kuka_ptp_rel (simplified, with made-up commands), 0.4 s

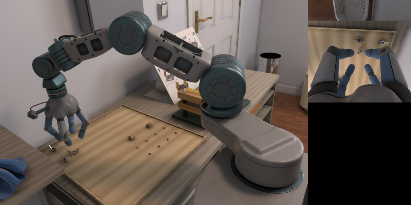R joints 25 -50 53 62 -1 66 70, 668 138 89, -1 0 -100, 71 -71 -1, 50, tips 0 -34 157, 34 0 158, 0 34 158, -34 0 157. Torso joints 579. Base. Camera -45 499 584, 58 -67 -47, -78 -62 -8

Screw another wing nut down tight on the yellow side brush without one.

PTP_REL {A1 -0.81, A2 0.42, A3 2.53, A4 -0.03, A5 0.80, A6 -2.42, A7 -1.14}
GRIP(49.8)
